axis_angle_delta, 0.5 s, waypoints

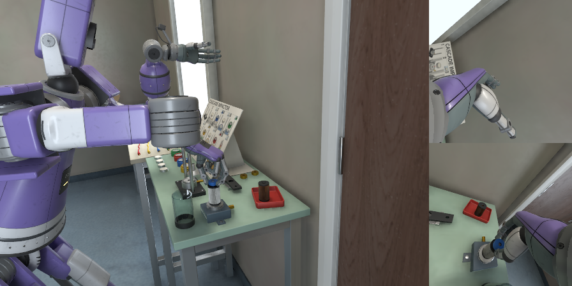R 441 58 116, 0 0 -100, 97 -25 0, 19, tips 12 29 124, 24 62 125, 7 64 125, -10 43 56. L 483 401 498, 94 -33 3, -32 -90 28, 96, tips 15 12 123, 21 -106 124, 4 -106 125, -13 -107 122. Base. Camera 442 -757 473, 1 96 -28, 100 -4 -8

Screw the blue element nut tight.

right position: -0.1 -0.1 0.0; rotation: -0.01 0.01 -1.00 18.8; gripper: 0.4; thumb: 0.9 3.1 -1.3; index: -0.3 -1.5 -0.5; middle: -0.1 -1.7 -0.8; ring: 0.0 -0.1 0.1
left position: 0.0 -0.1 0.1
base: 0.0 0.0 0.0
